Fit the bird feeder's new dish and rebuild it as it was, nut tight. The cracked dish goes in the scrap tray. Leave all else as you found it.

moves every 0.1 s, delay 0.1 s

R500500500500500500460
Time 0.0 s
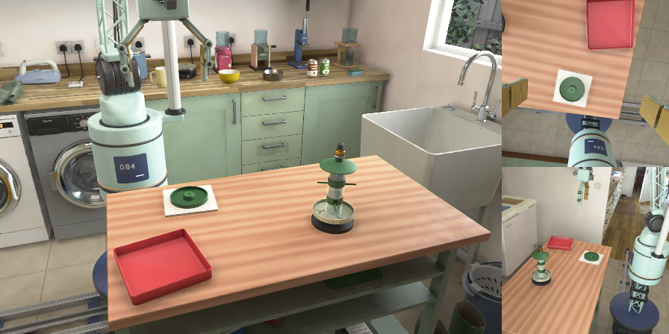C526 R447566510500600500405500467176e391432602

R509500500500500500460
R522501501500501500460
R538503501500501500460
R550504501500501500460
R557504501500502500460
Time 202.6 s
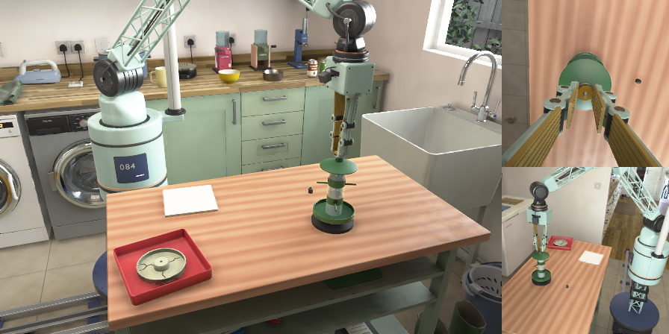C526 R564611514500600500487500599025e473478571

R500500500500540500512
R500500500500526500500
R500500500500511500500
hold
hold
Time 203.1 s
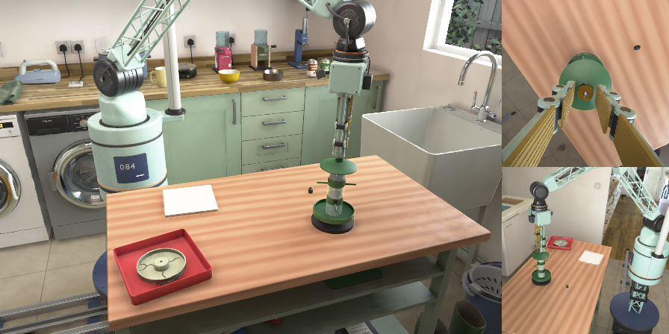C526 R564611514500600500534500594037e473478571

hold
R500500500500482500500
R500500500500465500500
R500500500500456500500
R500500500500456500500
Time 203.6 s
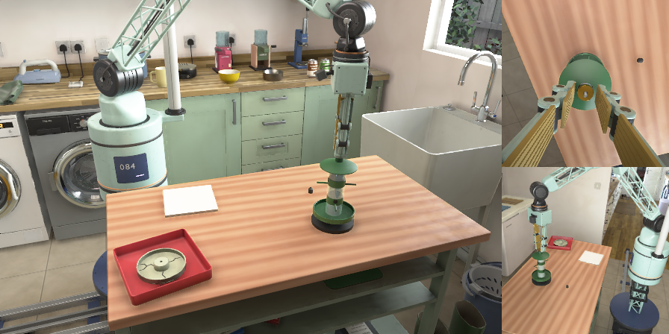C526 R564611514500600500494500600037e473478571

R500500500500456500500
R500500500500456500500
R500500500500456500500
R500500500500457500500
R500500500500457500500
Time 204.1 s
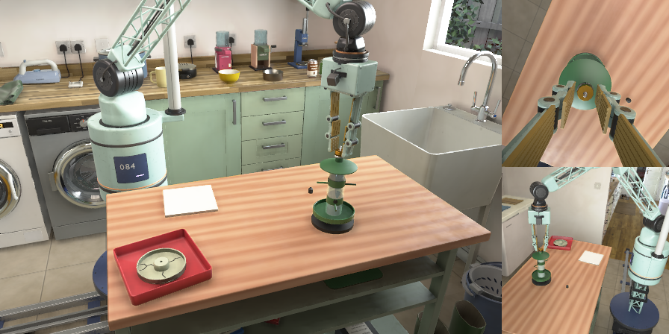C526 R564611514500600500425500566037e473478571

R500500500500457500500
R500500500500456500500
R500500500500456500500
R500500500500457500500
R500500500500457500500
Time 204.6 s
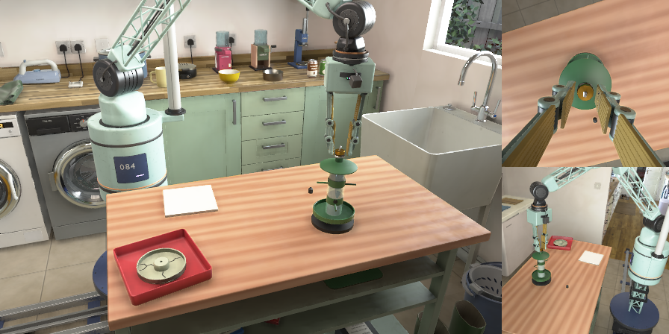C526 R564611514500600500400500494037e473478571

R500500500500456500500
R500500500500456500500
R500500500500457500500
R500500500500460500500
R500500500499474500500
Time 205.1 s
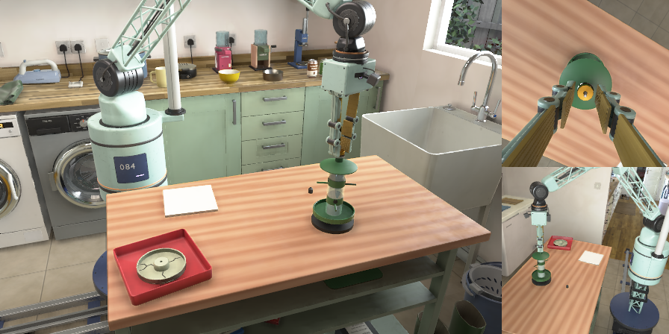C526 R564611514500600500433500426037e473478571

hold
R500500500500499500500
R500501499500500500463
hold
hold
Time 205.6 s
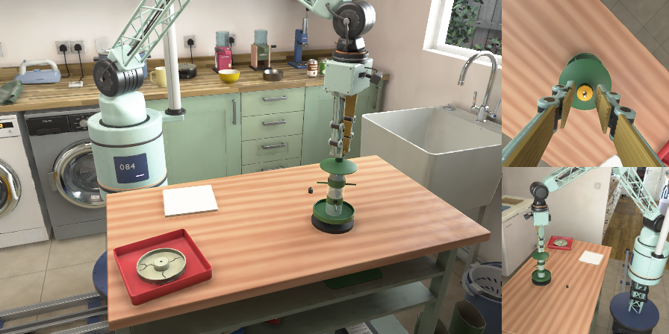C526 R564611514500600500440500420037e473478571

R501499500500501500500
R500500500
R500500500
hold
hold
R500500500500517500500
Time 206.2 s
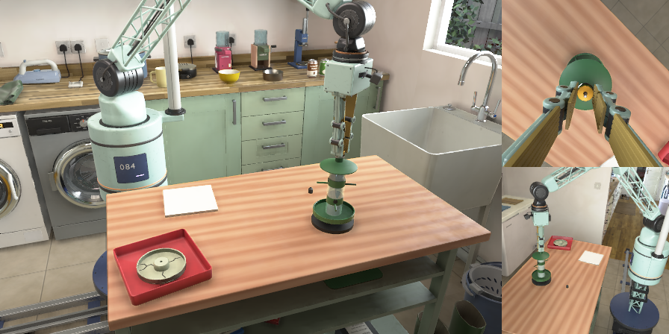C526 R564611514500600500440500420026e473478571

R500500500500534500500
R500500500500542500500
R500500500500543500500
R500500500500543500500
R500500500500540500500
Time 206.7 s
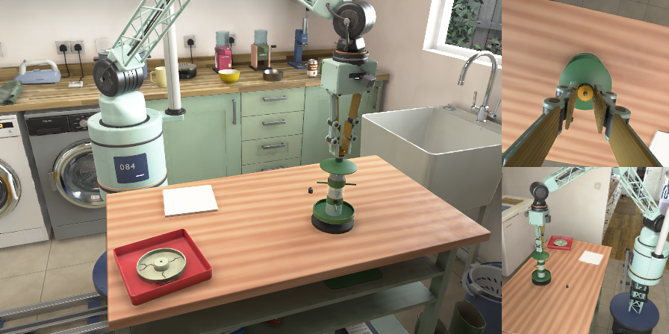C526 R564611514500600500403500477026e473478571

R500500500500525500500
R500500500500510500500
hold
R500500500500501500500
R500500500500501500516
hold
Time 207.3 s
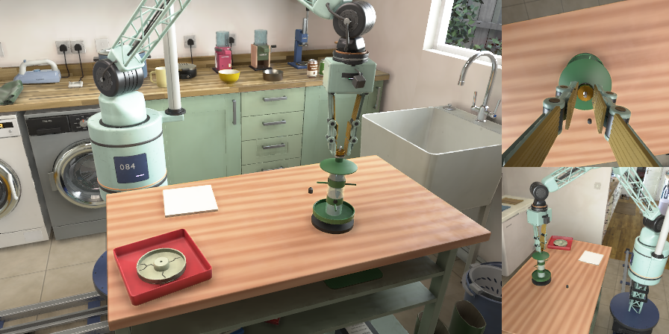C526 R564611514500600500400500499026e473478571

hold
hold
hold
hold
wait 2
R500488501
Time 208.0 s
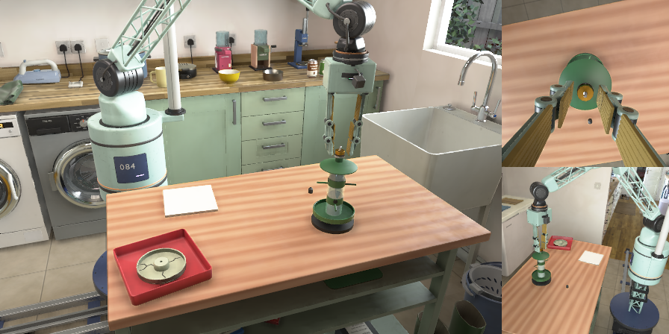C526 R564611514500600500400500499043e473478571

R499478504
R497479514
R495493524
R493511534
R490524540
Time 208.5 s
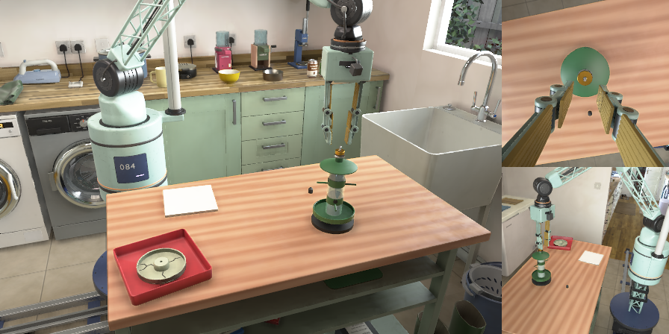C526 R562606523500600499400500499043e469472577

R490533541
R490536540
R490538538
R491540537
R492541535
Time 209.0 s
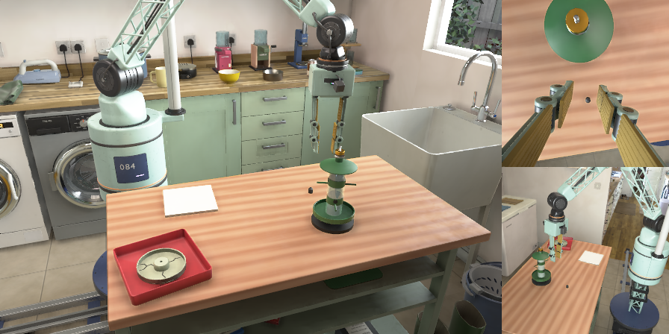C526 R557625543500600499400500499043e472470585

R492542533
R493546529
R494547526
R495549521
R496549516
